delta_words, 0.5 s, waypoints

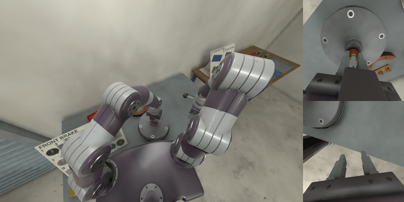R 269 600 325, 0 100 0, 51 0 86, 42. L 17 671 327, 0 100 2, -94 -1 34, 23. Base. Camera 845, 0 81 59, 100 0 0

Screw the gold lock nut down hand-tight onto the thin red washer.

R right 0 L near 1 ccw 9 open 15 B500500500
